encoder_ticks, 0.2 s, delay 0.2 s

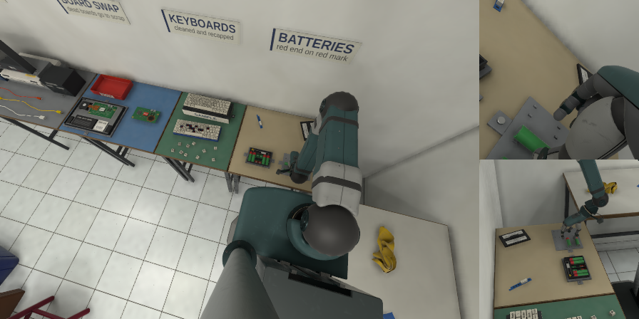R joints 1 86 117 -68 -1, 439 6 52, 14 -2 -99, 99 0 14, 25, tips 15 19 124, 15 75 126, 6 43 74. Torso joints 933. Camera -5 186 1040, 36 9 -93, 25 -97 0
2062,3025,3378,1278,2031,25,15,19,124,15,75,126,6,43,74,933

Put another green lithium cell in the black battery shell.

2069,3025,3375,1282,2020,25,15,19,124,15,74,125,7,43,73,933
